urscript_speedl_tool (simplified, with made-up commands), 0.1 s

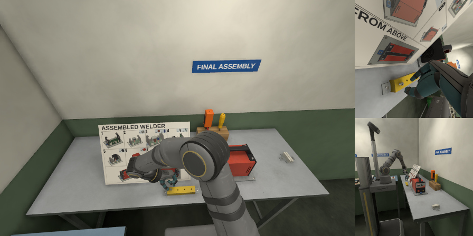R -29 657 310, 20 94 -29, 83 0 56, 10, tips 12 24 104, 13 55 106, 5 37 62. Base. Camera 716, 0 64 77, 100 0 0

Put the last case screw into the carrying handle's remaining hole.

speedl(in_tool([0.000, 0.000, 0.000, 0.02, 0.02, 0.00]), a=5)
rq_move(223)
set_thumb([0.000, 0.000, 0.000])
set_index([0.000, 0.000, 0.000])
set_middle([0.000, 0.000, 0.000])
set_base([0.000, 0.000, 0.00])
